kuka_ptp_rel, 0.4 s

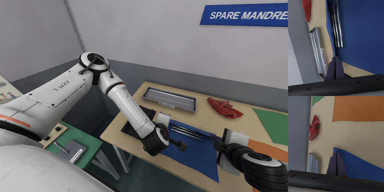R joints 103 42 -129 132 -154 69 20, 489 -173 884, 71 2 -70, -70 -2 -71, 2. L joints 95 17 -122 125 -150 88 35, 481 68 884, 78 3 -63, -63 -2 -78, 2. Torso joints 351. Base. Head 25 40. Camera 147 36 1330, 69 32 -64, 42 -91 0

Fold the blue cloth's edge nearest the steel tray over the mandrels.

R: GRIP(4.3)
L: GRIP(4.2)
